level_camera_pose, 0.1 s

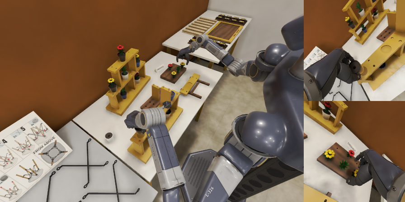R 233 714 1061, 0 100 -1, -87 1 49, 44, tips 15 6 125, 14 87 126, 6 43 74, -10 40 66, -21 39 59. L -72 610 383, 0 100 0, 67 0 -74, 25, tips 14 -19 124, 15 -71 126, 7 -45 62, -11 -43 56, -22 -42 51. Base. Camera 846, -2 74 67, 100 2 0
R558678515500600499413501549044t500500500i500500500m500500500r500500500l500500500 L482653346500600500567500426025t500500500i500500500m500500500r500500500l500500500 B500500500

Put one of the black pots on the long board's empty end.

R561681523500600500414500552044m500500499l500500499 L482653346500600500567500426009t501487498i502513497
